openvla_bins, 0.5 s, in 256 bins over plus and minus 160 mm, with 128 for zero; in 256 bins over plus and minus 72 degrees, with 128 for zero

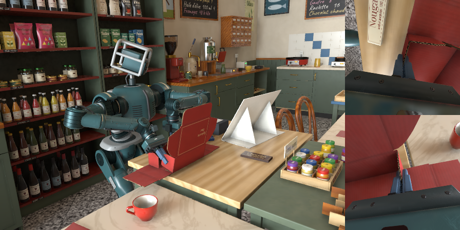R -26 204 1195, 57 75 -35, -68 20 -70, 3. L 5 149 1399, 2 97 24, 74 15 -65, 2. Base. Camera 544, -4 -97 -24

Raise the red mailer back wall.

146 121 108 142 125 142 47 128 128 128 128 128 128 0 128 128 128
